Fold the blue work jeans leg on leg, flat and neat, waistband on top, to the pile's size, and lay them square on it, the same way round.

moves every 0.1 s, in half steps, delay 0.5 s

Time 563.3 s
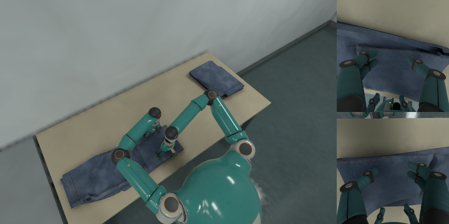C556 R506784361489599492420486442065t500458645i512540647m488541647e568710415 L483783393489599492580514559065t500542645i512459647m488459647e451728334

R516502512 L516500512
R519502513 L517502514
R517502514 L519502513
R516502512 L519502513
R517502514e521496508 L517502514
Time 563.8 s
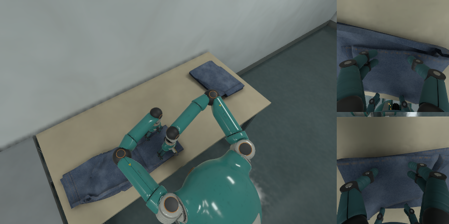C556 R509785363489599492420486442065t500458645i512540647m488541647e571711417 L486785394489599492580514559065t500542645i512459647m488459647e453728336

R519502513e521494506 L517502514e517492516
R519502513e521496506 L516500512e517496516
R516502512 L518500511e517498514
R516502512 L516506512
R516502512 L514502512
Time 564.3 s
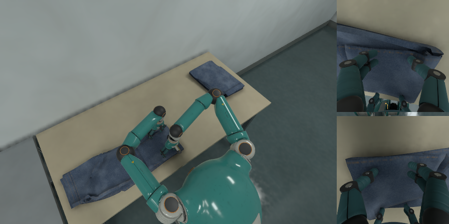C556 R513786366489599492420486442065t500458645i512540647m488541647e576711419 L490785398489599492580514559065t500542645i512459647m488459647e457729340

R514502510 L514502510
R509500508 L511500507
R506500505 L508500504
R503494503 L503492503
R503484501 L501484502
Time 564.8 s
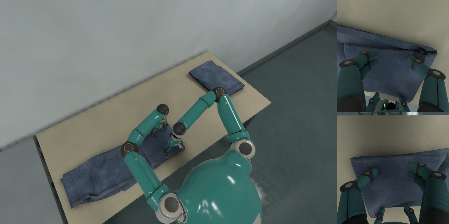C556 R518786369489599492420486441065t500458645i512540647m488541647e582710421 L495786401489599492580514559065t500542645i512459647m488459647e462728343

R502474499 L500474500
R500466500 L500466500
R501464502 L501464502
R501464502 L501464502
R501462502 L503462501
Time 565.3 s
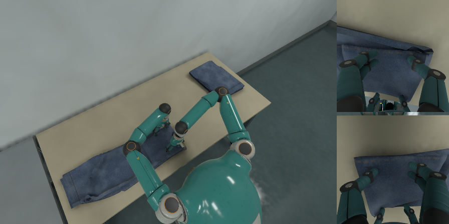C556 R520785371489599492420486442065t500458645i512540647m488541647e584710422 L497784403489599492580514559065t500542645i512459647m488459647e463727344

R503464501 L503464501
R503472501 L503472501
R500480500 L500480500
R500490500 L500490500
hold
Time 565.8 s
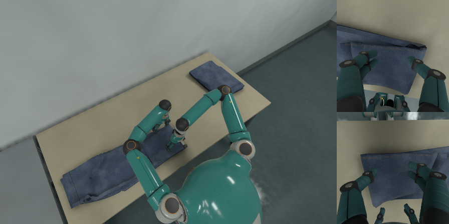C556 R520775371489599492420486442065t500458645i512540647m488541647e587705421 L497774403489599492580513559065t500542645i512459647m488459647e464722344

hold
hold
B500501500
B500504500
B500508500
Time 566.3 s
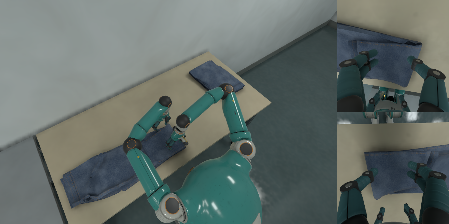C556 R521770371489599492420486442065t500458645i512540647m488541647e588703421 L498770403489599492580514559065t500542645i512459647m488459647e465720344

R497500499 B501511500
B501513500
B501516500
B501519500
B501521500
B501524501
B501526501
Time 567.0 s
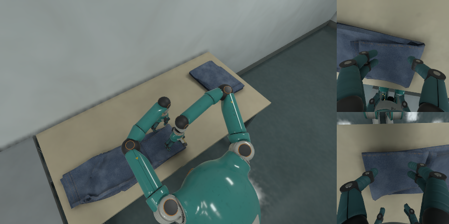C556 R518770369489599492420486442065t500458645i512540647m488541647e584703418 L494770401489599492580514559065t500542645i512459647m488459647e461720342

B501529500
B501531500
B501532500
B501533501
B502535501
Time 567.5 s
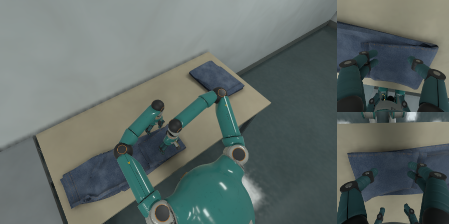C556 R508770363489599492420486442065t500458645i512540647m488541647e574703412 L485770395489599492580514559065t500542645i512459647m488459647e451720335

B502537500
B502538500
B501538500
B501539501
B502539501
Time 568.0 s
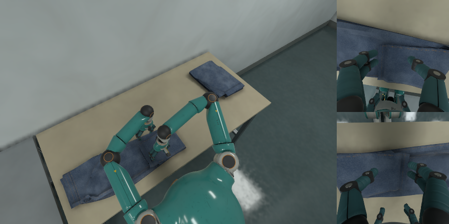C556 R492770352489599492420486441065t500458645i512540647m488541647e558703402 L469770384489599492580514559065t500542645i512459647m488459647e436720325

B502539500
B502539500
B502539500
B502539501
B501538501
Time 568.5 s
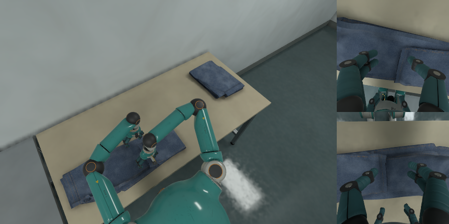C556 R474770340489599492420486441065t500458645i512540647m488541647e541703390 L451770372489599492580514559065t500542645i512459647m488459647e418720313

B501536500
B501534500
B502533500
B502532501
B501530501
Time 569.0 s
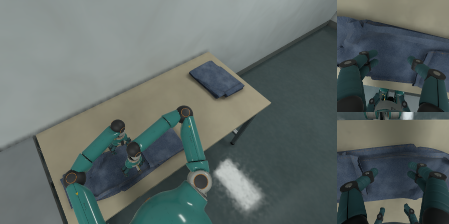C556 R457770330489599492420486441065t500458645i512540647m488541647e523703378 L434770361489599492580514559065t500542645i512459647m488459647e400720301

B501528500
B501525500
B501523500
B501521500
B501518500
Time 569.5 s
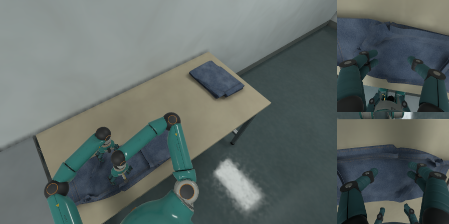C556 R442770319489599492420486441065t500458645i512540647m488541647e508703368 L419770351489599492579513559065t500542645i512459647m488459647e385720291

B501515501
B500512500
B500509500
B500506500
B500504500
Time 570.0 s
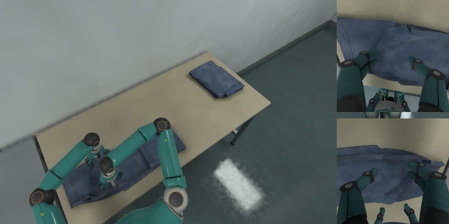C556 R431770312489599492420486441065t500458645i512540647m488541647e497703362 L407770343489599492579513559065t500542645i512459647m488459647e375720284

hold
hold
hold
R495500497t500504500i500496500m500496500 L495500497t500496500i500504500m500504500
R486500496t500505500i500495500m500495500 L487500493t500495500i500505500m500505500
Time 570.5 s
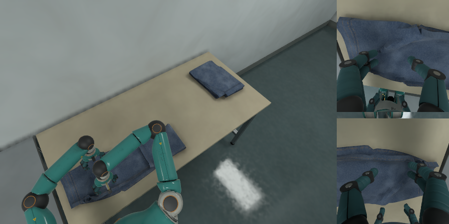C556 R427770309489599492420486441065t500458645i512540647m488541647e494703359 L404770341489599492579513559065t500542645i512459647m488459647e371720282

R479500494501500497500t500505500 L482500489501500497500t500495500
R474500491t500504500 L477500488
R467500489503500497500t500511499i500491499m500491499 L470500484501500497500t500489499i500508499m500508499
R462500487503500497500t500504499i500497499m500496499 L465502482503500497500t500496499i500503499m500503499
R455500485503500497500t500499500i500501500m500500499 L460502479503500497500t500501500i500501500m500500499
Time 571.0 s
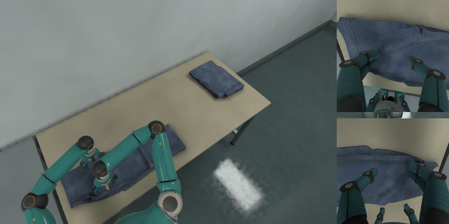C556 R426770309489599492420486441063t500460645i512539647m488539647e492703359 L403770340489599492579514559062t500540645i512460647m488461647e370720281

R451502484503500497500i500504500m500503500 L457502478503500497500i500497500m500497500
R451502484503500497500 L457502476503500495500
R453504483503500497500i500501500e451496471 L457502478503500495500i500499500
R453504483503500497500t500499500 L457504478
R451504484501500497500 L457508476501500497500
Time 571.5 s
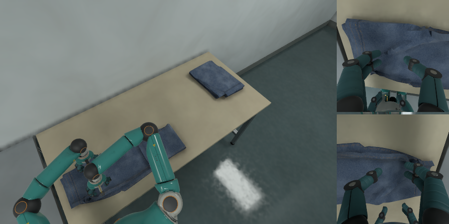C556 R416770306492600494420490441047t500468645i512532646m488532646e481703355 L394770336492599494580510560048t500532645i512467646m488467646e362720274

R452508486501500497500 L457508478503500495500
R452510486503500497500 L457508478503500495500
R453510483503500497500 L457508478503500497500
R453510483503500497500 L457510476503500497500
R451512484503500497500 L457512476503500497500
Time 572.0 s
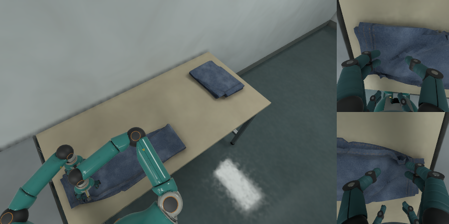C556 R403771301496600497420495441053t500464645i512535646m488534646e467704347 L382771329495600497580506560053t500536645i512465646m488465646e353722265

R451512484503500497500e460508458 L457514478503500497500
R456512486503500497500e462510459 L460514479501500497500
R459512488503500497500e464512459 L462512480501500497500
R465512488 L470510484501500497500
R472510490502500499500 L475508487501500497500
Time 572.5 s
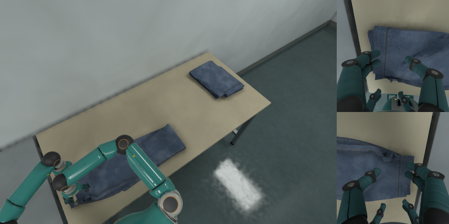C556 R391774298499600499420499440053t500464645i512535646m488534646e454708337 L372773324499600500580501560053t500536645i512465646m488465646e346724254

R479506494 L480506489501500497500
R484504497502500499500 L487504491
R491502497 L492502496
R497502499 L497502499
hold
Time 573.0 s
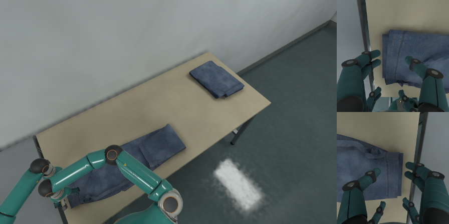C556 R380777294502600501420503440053t500464645i512535646m488534646e445711327 L362777319502600501580498560053t500536645i512465646m488465646e342726246

hold
R500504500 L500504500
R498508501 L501508502
R498514501 L499514503
R498520501 L497518503
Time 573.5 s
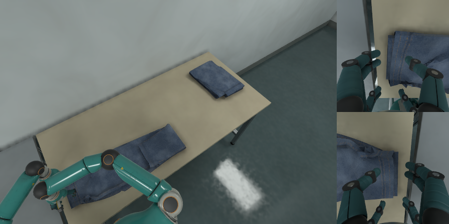C556 R377778293503600502420504440053t500464645i512535646m488534646e443712325 L359778317503600502580497560053t500536645i512465646m488465646e341726244

R501524502 L497524505502500499500
R499526503 L499526504
R499528503 L499528504
R498530501 L497528505
R498530501 L495528506
